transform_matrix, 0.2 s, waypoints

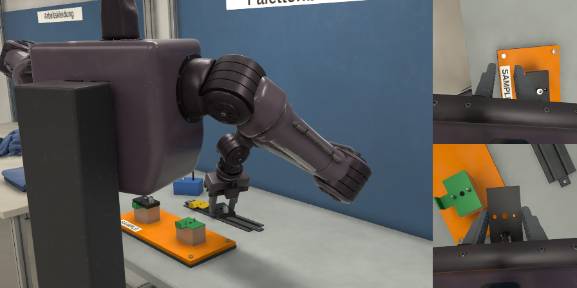R 424 -13 124, 30 33 -89, 75 -66 1, 48. L 423 358 163, 19 32 -93, 87 -50 0, 26. Base. Camera -682 -588 605, 86 46 -23, 46 -89 -3
right matrix: 0.584 0.753 0.303 0.424 0.676 -0.658 0.331 -0.013 0.449 0.012 -0.894 0.124; gripper: 0.048
left matrix: 0.465 0.865 0.188 0.423 0.803 -0.501 0.323 0.358 0.374 0.001 -0.928 0.163; gripper: 0.026
base: 0.000 0.000 0.000

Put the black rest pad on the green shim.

right matrix: 0.439 0.868 0.231 0.404 0.777 -0.496 0.388 0.023 0.451 0.009 -0.892 0.130; gripper: 0.038
left matrix: 0.465 0.865 0.188 0.423 0.803 -0.501 0.323 0.358 0.374 0.000 -0.928 0.163
